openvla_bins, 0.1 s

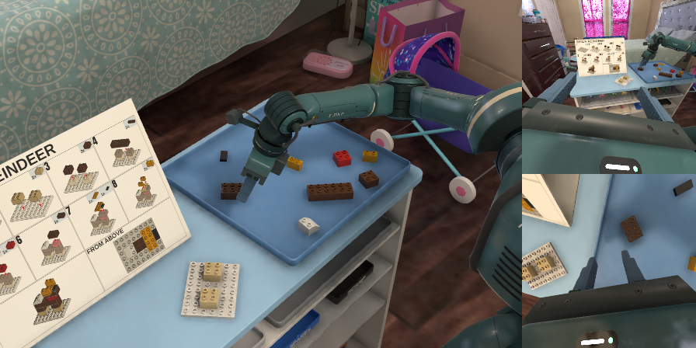R -28 27 1439, -34 66 67, 27 -61 74, 44. L 114 300 843, -61 -47 64, 77 -18 61, 110. Base. Camera 1039, 2 -76 -65

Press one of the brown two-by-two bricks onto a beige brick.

134 115 142 129 132 131 103 128 128 128 128 128 128 255 128 128 128
